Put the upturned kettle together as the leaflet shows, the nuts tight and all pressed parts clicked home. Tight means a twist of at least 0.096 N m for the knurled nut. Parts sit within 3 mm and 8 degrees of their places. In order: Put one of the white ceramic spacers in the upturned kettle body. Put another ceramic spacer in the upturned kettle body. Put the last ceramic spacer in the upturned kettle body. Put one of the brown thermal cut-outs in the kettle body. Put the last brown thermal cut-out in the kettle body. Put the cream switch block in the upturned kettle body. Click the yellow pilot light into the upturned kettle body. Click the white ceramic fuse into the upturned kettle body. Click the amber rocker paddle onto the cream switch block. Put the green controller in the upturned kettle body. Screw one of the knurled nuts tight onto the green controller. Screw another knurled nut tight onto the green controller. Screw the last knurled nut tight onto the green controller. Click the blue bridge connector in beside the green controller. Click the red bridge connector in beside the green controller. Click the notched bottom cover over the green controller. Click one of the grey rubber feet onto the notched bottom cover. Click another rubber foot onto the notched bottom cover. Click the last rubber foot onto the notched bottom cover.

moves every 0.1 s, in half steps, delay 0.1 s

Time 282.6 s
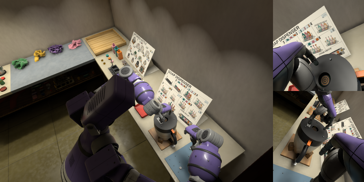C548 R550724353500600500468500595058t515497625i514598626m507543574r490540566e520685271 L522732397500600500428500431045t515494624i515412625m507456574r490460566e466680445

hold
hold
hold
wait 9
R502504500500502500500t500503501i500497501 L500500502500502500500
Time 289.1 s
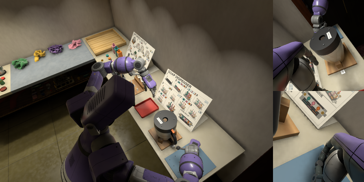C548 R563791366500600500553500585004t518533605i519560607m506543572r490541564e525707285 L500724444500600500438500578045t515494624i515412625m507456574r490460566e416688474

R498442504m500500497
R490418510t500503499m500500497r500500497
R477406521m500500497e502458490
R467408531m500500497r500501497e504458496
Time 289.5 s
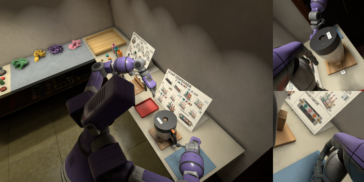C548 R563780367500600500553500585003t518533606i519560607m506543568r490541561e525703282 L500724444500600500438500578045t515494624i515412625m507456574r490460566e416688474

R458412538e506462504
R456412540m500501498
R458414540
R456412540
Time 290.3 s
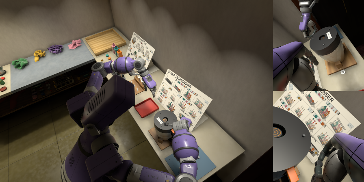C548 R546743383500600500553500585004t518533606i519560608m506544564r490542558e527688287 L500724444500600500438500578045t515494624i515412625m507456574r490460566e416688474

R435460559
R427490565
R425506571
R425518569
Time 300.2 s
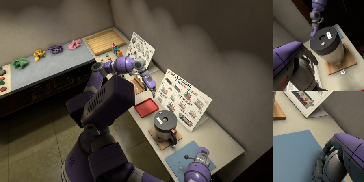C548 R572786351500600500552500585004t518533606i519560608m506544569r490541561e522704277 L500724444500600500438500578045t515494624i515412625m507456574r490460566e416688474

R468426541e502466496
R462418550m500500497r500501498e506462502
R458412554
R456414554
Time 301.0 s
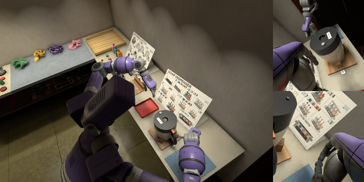C548 R558753370500600500552500585003t517533606i518560608m506544564r490542557e524691278 L500724444500600500438500578045t515494624i515412625m507456574r490460566e416688474

R451428564e516462547
R445446572e518470555
R437472579e519478567
R441490576
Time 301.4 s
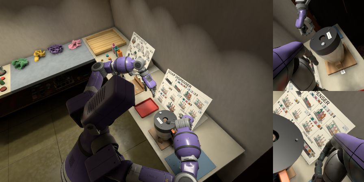C548 R547738383500600500552500585003t517533606i518560608m506544564r490542557e527684287 L500724444500600500438500578045t515494624i515412625m507456574r490460566e416688474

R453500560
R468502541
hold
hold
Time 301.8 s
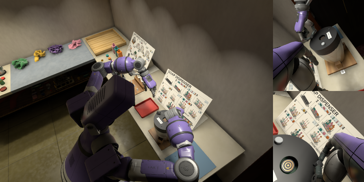C548 R537737396500600500552500585003t517533606i518560608m506544564r490542557e530683300 L500724444500600500438500578045t515494624i515412625m507456574r490460566e416688474

hold
hold
R500504500502500498500t501503499i501495498m500501500r500501500
R498508500504500498500m500501499r500501499
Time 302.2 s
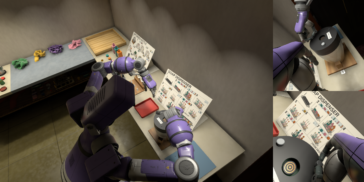C548 R537737396500600500552500585003t517533606i518560608m506544564r490542557e530683300 L500724444500600500438500578045t515494624i515412625m507456574r490460566e416688474

R498510498504500498500
R500508498t500504498
R500510500
R500510500
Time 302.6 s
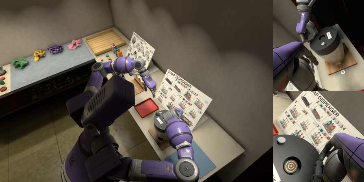C548 R537739396501600502552497585004t518533606i518559608m506545563r490543557e530684299 L500724444500600500438500578045t515494624i515412625m507456574r490460566e416688474

R500510500
R500508500
R500508500
hold
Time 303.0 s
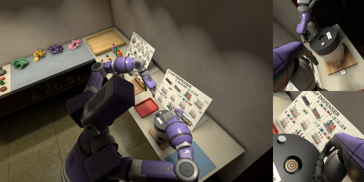C548 R537740396502600503552497585004t518533606i518559607m506545563r490543557e530685299 L500724444500600500438500578045t515494624i515412625m507456574r490460566e416688474

R500504500
R500500500
R500498500
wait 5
R500498502
hold
hold
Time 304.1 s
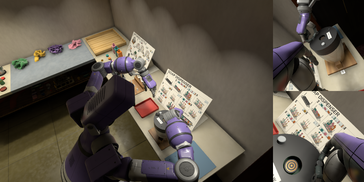C548 R537740396501600502552497585004t518533606i518559608m506545563r490543557e530685299 L500724444500600500438500578045t515494624i515412625m507456574r490460566e416688474

Rt500502499i500497498
Rt500500499i500500499
Rt500499500i500501500
Rt500498500i500502500
R500500500t500498500i500502500
Rt500497500i500503500
Rt499494500i499506500m500499504r500499503
Rt499496500m500500506r500498506
Rt500499500m500500506r500498506
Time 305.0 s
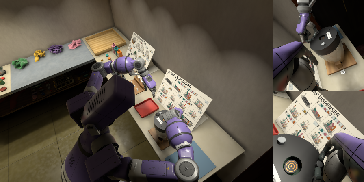C548 R537740396501600503552497585011t517528607i518564608m506544564r490542557e530685299 L500724444500600500438500578045t515494624i515412625m507456574r490460566e416688474

Rm500500506r500499505
R500490500m500499505r500500504
R500472498
R501466480500498500500
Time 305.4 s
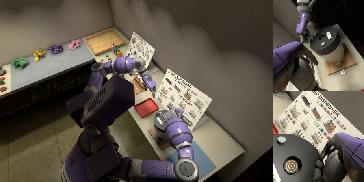C548 R537739396501600502552497585013t517527607i517567608m506544572r490540564e530684299 L500724444500600500438500578045t515494624i515412625m507456574r490460566e416688474

R502478452500490500500e488488451
R503498422498486500500e479498421
R506512404498482500500e470512403
R506520398500482502500e460516396
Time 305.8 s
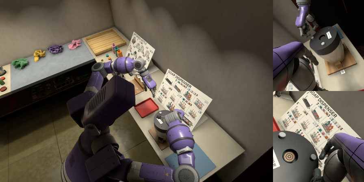C548 R537735387502600502547498588013t517527607i517567608m506543574r490541566e528683289 L500725444500600500438500578045t515494624i515412625m507456574r490460566e416688474

R504536396498482502500
R504542404498482500500
R504560414498482502500
R503576424498482502500
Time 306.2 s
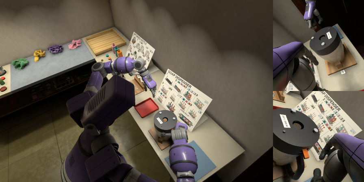C548 R538741366502600502535498594013t517527607i517567608m506543574r490541566e519687269 L500724444500600500438500578045t515494624i515412625m507456574r490460566e416688474

R505582432498480500500
R505586434498480500500
R505588434498482500500
R503588434498482502500
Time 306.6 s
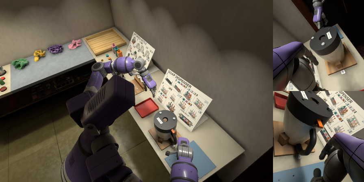C548 R539757352501600501522499598013t517527607i517567608m506543574r490541566e511693259 L500724444500600500438500578045t515494624i515412625m507456574r490460566e416688474

R503586438500482500500
R502578444500482500500
R502568448498482500500
R503546466498484500500
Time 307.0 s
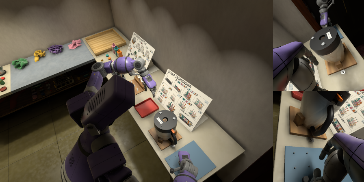C548 R540775339500600500510500600013t517527607i517567608m506543574r490541566e507697255 L500724444500600500438500578045t515494624i515412625m507456574r490460566e416688474

R503522484
hold
hold
hold
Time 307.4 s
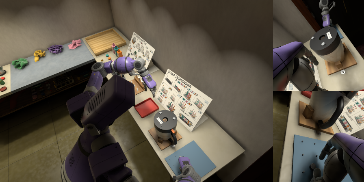C548 R540781334500600500503500600013t517527607i517567608m506543574r490541566e507698255 L500724444500600500438500578045t515494624i515412625m507456574r490460566e416688474

R500514506e510496508
R502530510
R503534512
R502532508
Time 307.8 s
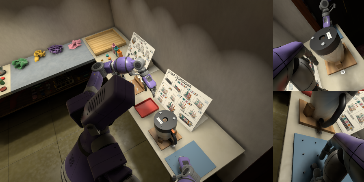C548 R540785335500600500503500600013t517527607i517567608m506543574r490541566e509698257 L500724444500600500438500578045t515494624i515412625m507456574r490460566e416688474

R500526504
R500522502
R500514500
hold
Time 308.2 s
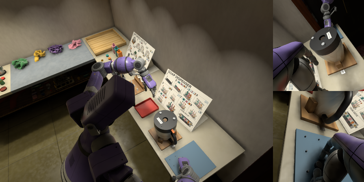C548 R541790336500600500503500600013t517527607i517567607m506543574r490541566e511701260 L500724444500600500438500578045t515494624i515412625m507456574r490460566e416688474

hold
Rt500505500i500495501
hold
Ri501495500
Ri501494499
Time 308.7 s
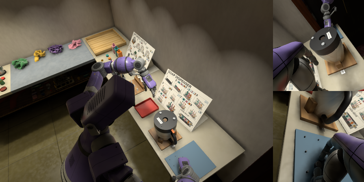C548 R541790337500600500503500600009t517530607i517565609m506543574r490541566e511701260 L500724444500600500438500578045t515494624i515412625m507456574r490460566e416688474

Rt500501500i501494500
Rt500501500i500495500
Rt500499499i500499499
Rt500502498i500498498m500500498r500500498
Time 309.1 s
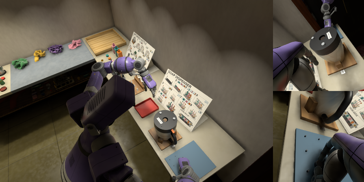C548 R541790336500600500503500600004t517532607i518559608m506543574r490541566e511701260 L500724444500600500438500578045t515494624i515412625m507456574r490460566e416688474

R500492500500502500500m500500497r500500497
R498476504500504500500t501504499i501496499m500500497
R493452514500510500500m500500497r500500497
R487432527500516500500m500500497r500500497
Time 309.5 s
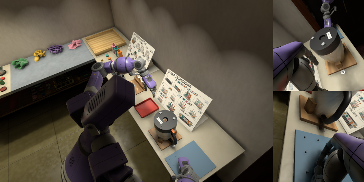C548 R540788336500600500504500600004t517533606i518559608m506543571r490541563e511700259 L500724444500600500438500578045t515494624i515412625m507456574r490460566e416688474

R482418537500520500500m500500497
R478412541500522500500t500503498m500500497r500500497
R476408543500524500500
R478406545500524500500m500501497r500501498
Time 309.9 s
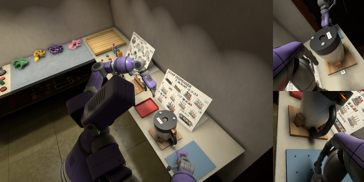C548 R537772343500600500517500599003t518533606i519559608m506543567r490541560e508696256 L500724444500600500438500578045t515494624i515412625m507456574r490460566e416688474

R478408545500524502500
R478408545502524502500e515476515
R476408547502524500500e523468527
R474412551500522500500
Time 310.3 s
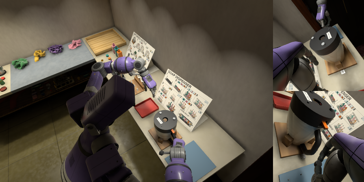C548 R532752353500600500534500594003t518533606i519559608m507544565r490542558e510692257 L500724444500600500438500578045t515494624i515412625m507456574r490460566e416688474

R467426561500524502500
R463450577500524502500
R456474588500524500500
R452492594500524500500e561478619
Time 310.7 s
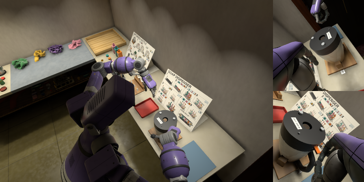C548 R526737365500600500549500587003t518533606i519559608m507544564r490542558e518685268 L500724444500600500438500578045t515494624i515412625m507456574r490460566e416688474

R456502584500522500500t500502499i501495497r500501499e547482620
R465504569500522500500e534486603
R476502545502518500500e517490577
R489502520502510500500
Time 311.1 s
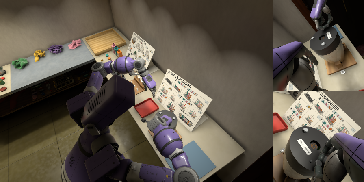C548 R517737382500600499563500578003t518533606i519559608m507544564r490542557e528681292 L500724444500600500438500578045t515494624i515412625m507456574r490460566e416688474

hold
hold
hold
hold
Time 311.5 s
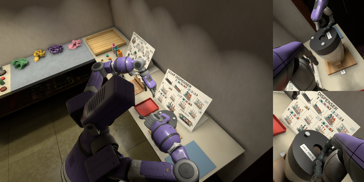C548 R515737385500600500567500575003t518533606i519559608m507544564r490543557e529681297 L500724444500600500438500578045t515494624i515412625m507456574r490460566e416688474

R500504498502500498500
R502506496502500496500i500495497m500500499
R502508496502500496500t500503499r499500499
R502506498502500496500
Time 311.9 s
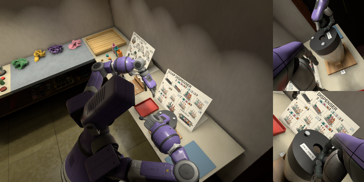C548 R516737385502600501566498575003t518533606i518559608m507544564r490543557e529682296 L500724444500600500438500578045t515494624i515412625m507456574r490460566e416688474

R500506500
R500508500
R500510500
R500510500
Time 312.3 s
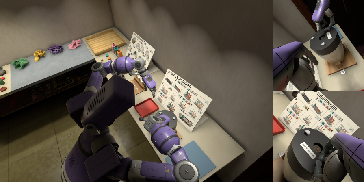C548 R516739384503600502566496575004t518533606i518559607m507544564r489543556e529683296 L500724444500600500438500578045t515494624i515412625m507456574r490460566e416688474

R500508500
R500508500
hold
R500504500
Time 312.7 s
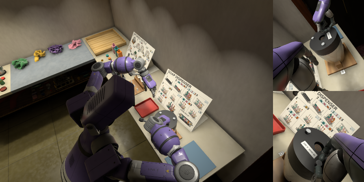C548 R516740384503600502566496575003t518533606i518559607m507544564r489543556e529684296 L500724444500600500438500578045t515494624i515412625m507456574r490460566e416688474

R500500500
R500496500
hold
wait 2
Rt500502499i501497499
